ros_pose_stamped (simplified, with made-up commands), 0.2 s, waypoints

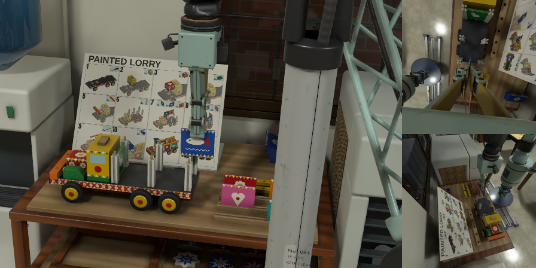R 667 418 215, -1 -1 -100, 100 0 -1, 3. Camera -606 243 756, 91 12 -40, 15 -99 4
pose: {position: {x: 0.6665, y: 0.4177, z: 0.2155}, orientation: {x: 0.709, y: 0.706, z: -0.008, w: 0.002}}
gripper: {position: 0.0027}

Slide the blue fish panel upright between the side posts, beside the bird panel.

pose: {position: {x: 0.6848, y: 0.4661, z: 0.2289}, orientation: {x: 0.708, y: 0.706, z: 0.000, w: 0.001}}
gripper: {position: 0.0000}
